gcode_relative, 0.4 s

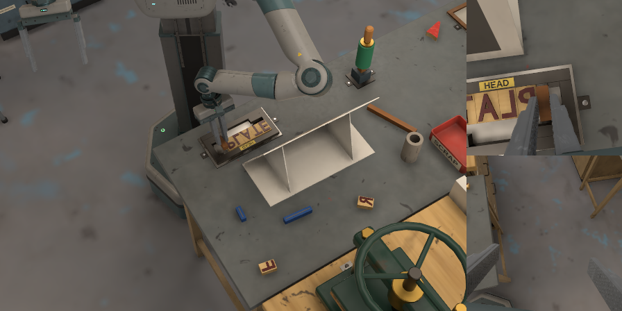R 488 -278 1400, 52 9 -85, 17 -98 0, 128. L 418 137 916, 21 12 -97, 52 -86 0, 17. Base. Camera 1621 287 2682, -54 -5 -84, -2 100 -5

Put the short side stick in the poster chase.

T2 G91 G1 X0.6 Y0.8 Z-2.1 A0.0 B0.0 C0.0 S0.0
